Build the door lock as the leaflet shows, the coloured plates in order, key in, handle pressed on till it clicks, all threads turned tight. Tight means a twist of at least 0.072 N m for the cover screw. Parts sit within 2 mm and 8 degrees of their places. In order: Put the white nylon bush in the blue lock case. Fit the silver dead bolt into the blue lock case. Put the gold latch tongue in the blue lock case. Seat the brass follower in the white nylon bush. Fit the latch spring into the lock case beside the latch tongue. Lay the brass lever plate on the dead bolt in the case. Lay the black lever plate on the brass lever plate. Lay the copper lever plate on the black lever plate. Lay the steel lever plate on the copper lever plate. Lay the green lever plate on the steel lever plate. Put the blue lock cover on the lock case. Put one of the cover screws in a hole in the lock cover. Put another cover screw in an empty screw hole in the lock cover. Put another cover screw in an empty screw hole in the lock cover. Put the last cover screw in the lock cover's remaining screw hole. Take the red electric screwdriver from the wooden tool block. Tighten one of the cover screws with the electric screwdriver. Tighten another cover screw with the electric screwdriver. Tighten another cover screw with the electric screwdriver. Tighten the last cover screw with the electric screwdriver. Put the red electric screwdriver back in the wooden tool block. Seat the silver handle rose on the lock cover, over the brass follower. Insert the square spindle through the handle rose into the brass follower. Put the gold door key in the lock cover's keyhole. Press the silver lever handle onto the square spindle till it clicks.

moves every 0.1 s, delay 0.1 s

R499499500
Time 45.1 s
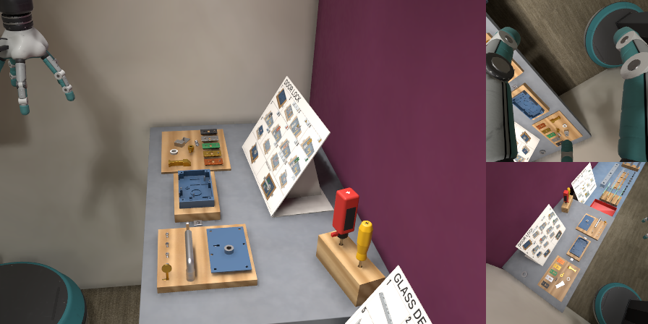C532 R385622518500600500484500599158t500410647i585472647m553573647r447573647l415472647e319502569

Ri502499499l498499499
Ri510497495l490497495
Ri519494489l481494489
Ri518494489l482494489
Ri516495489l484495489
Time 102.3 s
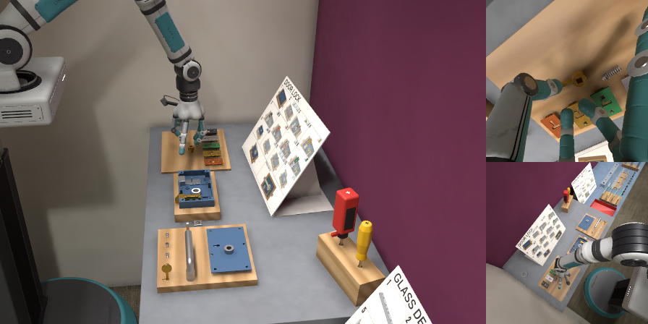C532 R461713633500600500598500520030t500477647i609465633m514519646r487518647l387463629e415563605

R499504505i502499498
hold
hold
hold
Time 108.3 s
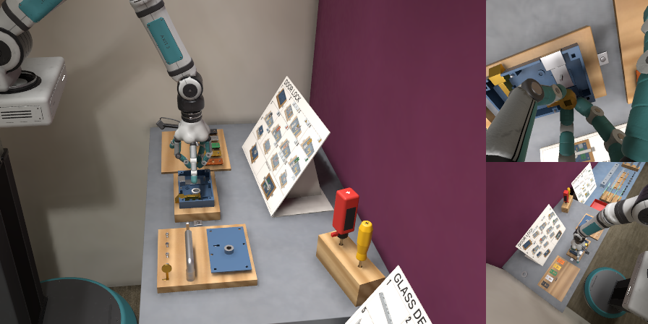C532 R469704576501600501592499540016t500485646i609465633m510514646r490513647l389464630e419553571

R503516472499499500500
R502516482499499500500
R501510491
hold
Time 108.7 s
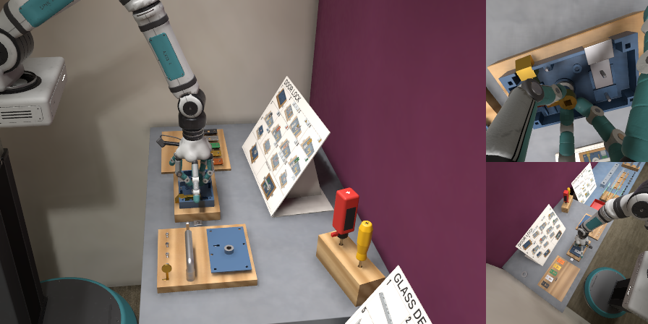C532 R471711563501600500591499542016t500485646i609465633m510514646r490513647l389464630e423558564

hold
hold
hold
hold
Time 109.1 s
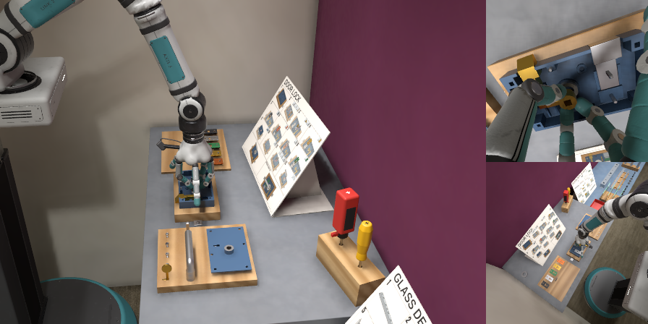C532 R471712562501600500591499542016t500485646i609465633m510514646r490513647l389464630e423559563

R499500500
hold
R499499500
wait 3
R499500500
R499501500500500499500
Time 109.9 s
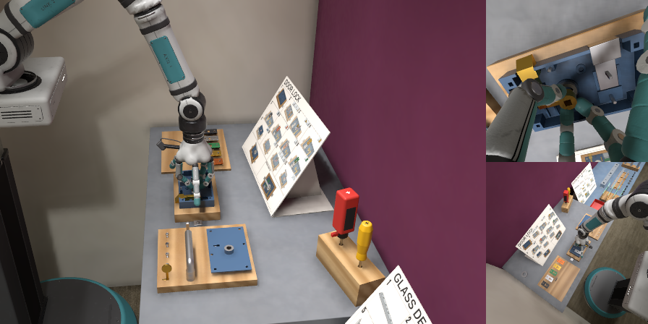C532 R471712563501600500591499542016t500485646i609465633m510514646r490513647l389464630e423559564

R499503499
R499504499
R500504499
R500503499
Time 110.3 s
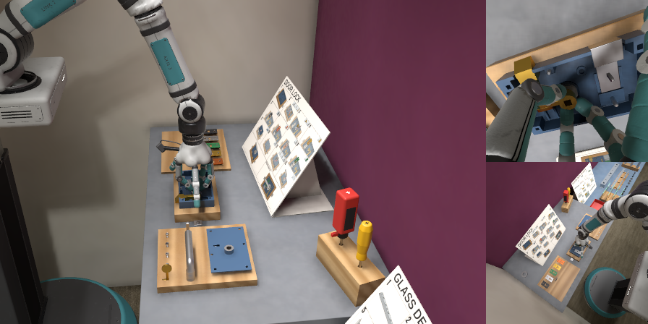C532 R471714563502600500591499542016t500485646i609465633m510514646r490513647l389464630e424560564

R499502499
hold
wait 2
R499500500t500509495i502499498m495493496r505492495
Rt500500501i499500500m500499500r500499500
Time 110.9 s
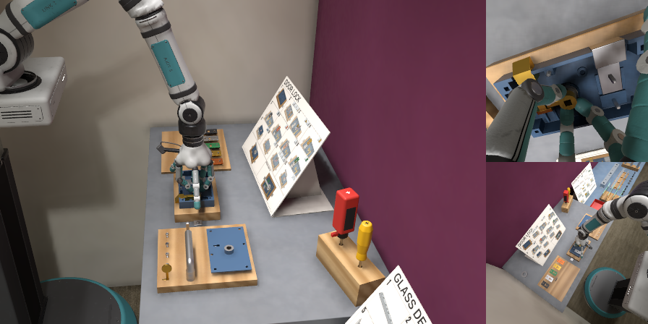C532 R471715562502600500591499542016t500485646i609465633m510514646r490513647l389464630e425561564

Rt500499500i499500500m500501500r500501500
Ri499500501m500501500r500501500
Rt500500499m500501500
Rt500499499m501501499r499501499
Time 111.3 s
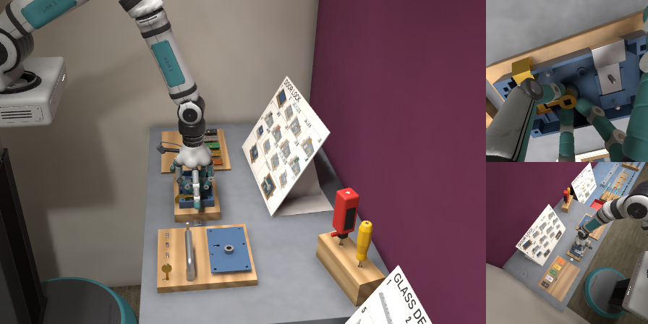C532 R471715563502600500591499542020t500483647i608465632m511515647r489515647l389464630e425561564

Rt500498499m502502499r498502499
Rt500498499
Rt500498500i501500500m501501500
Ri503499498m500500501l499500500
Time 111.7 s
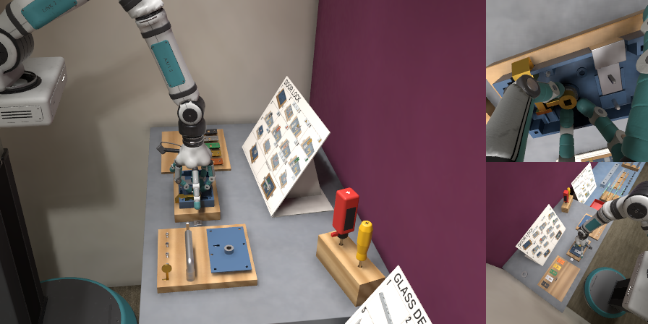C532 R471715563502600500591499542025t500481646i608465633m512517646r488516646l389464630e425561564

R499495499i503499498
R499488499i502499498
R499484499
R499485499t500499501
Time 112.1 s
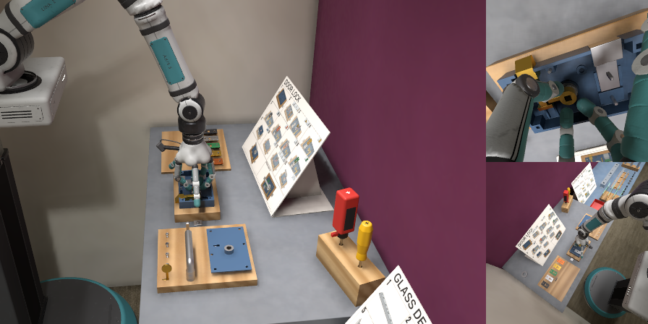C532 R471712563502600500591498542026t500480646i612464630m512517647r487517646l388463629e424559564

R500490500i501500499l499500500
R500495500
hold
hold
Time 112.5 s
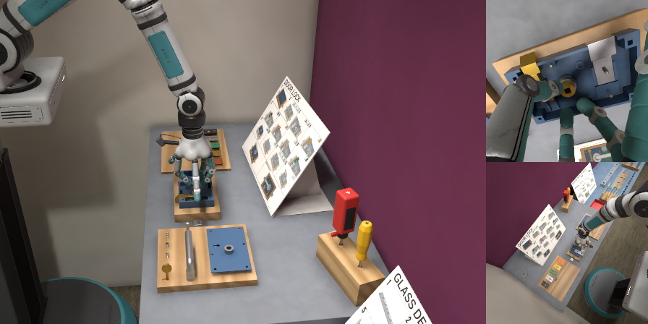C532 R471709563502600500591498542026t500479647i612463629m512517647r487517646l387464629e422556564

R498499514500490500500t500503500m499498500r502498501
R496499530500479500500t500504498i498501502m498497499r502499499l500500499
R495499540500471500500t500502500i500500499m499499500r501500500l499499498
R494500541500467500500i500500499m499499500r501499500l497499497
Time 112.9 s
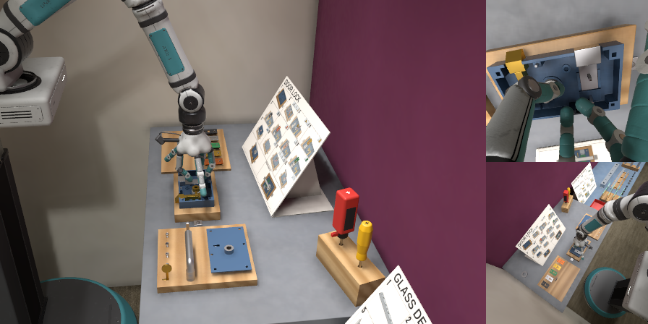C532 R471709571502600500580499560021t500482646i612464630m511515646r489516646l390464632e421556567

R495500540499465501500i501499499l498499498
R495500537499465501500i501500500
R496500535500465500500l496499496
R496501534501465500500l496499496
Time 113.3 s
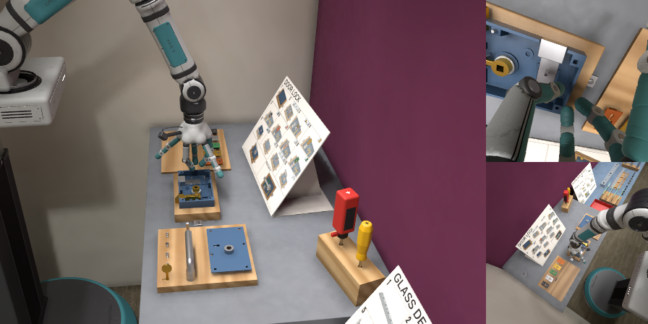C532 R469709588501600499540501591021t500481647i613463629m511515647r489515647l390464632e421557578

R496502533500465500500
R496502532500465500500
R496502532500466501500
R495502532500466501500
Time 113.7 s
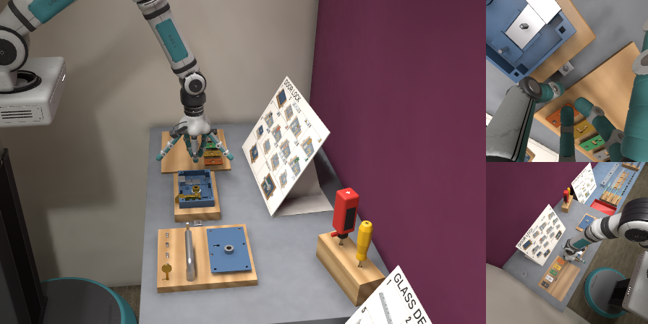C532 R468710602501600499489501599021t500481647i613464629m511515647r489515647l390464631e420558586

R495502532501465500500
R496502531501465500500
R496503531500465500500
R496503532500465500500
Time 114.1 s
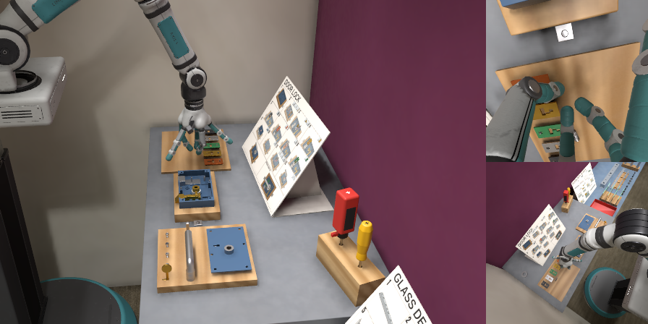C532 R467712616500600500442501581021t500481647i613464630m511515647r489515647l390464631e419561594

R496502534500465500500
R496502534501465500500
R495503536501465500500
R495503537500466500500
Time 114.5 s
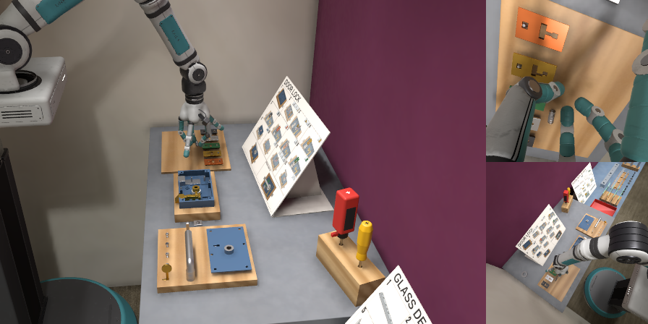C532 R466713631500600500409500541021t500481647i613464630m511515647r489515647l390464631e417565602

R495504538500467500500
R496505537500470501500
R496508530501478501500
R497510520501486500500
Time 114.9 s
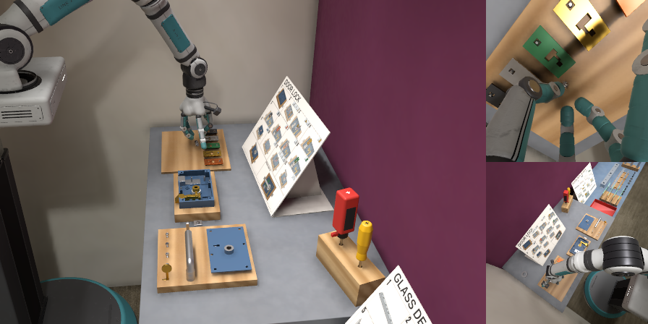C532 R465716648500600499400500496021t500481647i613464630m511515647r489515647l390464631e416570611

R498507509501493499500
hold
hold
hold
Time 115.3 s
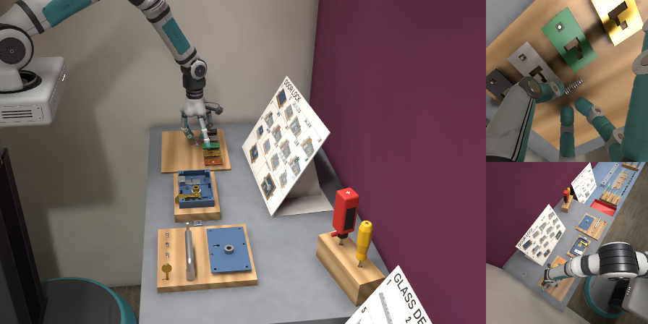C532 R464718652500600500401500487021t500481647i613464630m511515647r489515647l390464631e415574614

R499499499500500500500
hold
R500499499500499500500
R501501497500498500500
R501503495500498500500
R501503495500497500500
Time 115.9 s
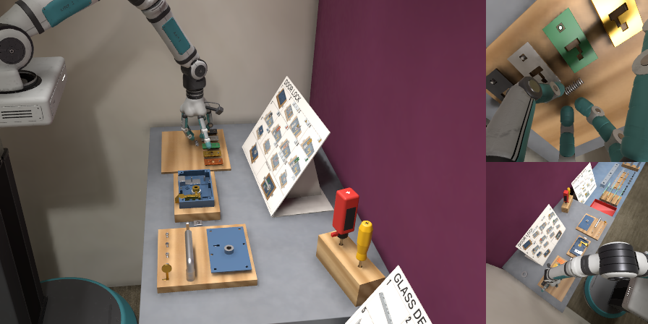C532 R464719651500600499401500485021t500481647i613464630m511515647r489515647l390464631e416574614

R501503495501497500500
R501503495501497500500
R500503495500498500500
R500504497
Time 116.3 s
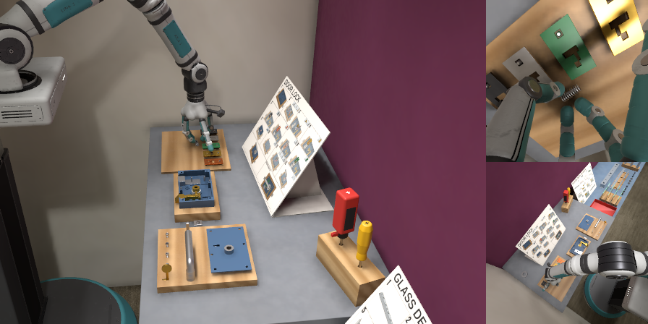C532 R465721650500600500402500481021t500481647i613464630m511515647r489515647l390464631e417575614

R499505498
R499505498
R499503499
hold
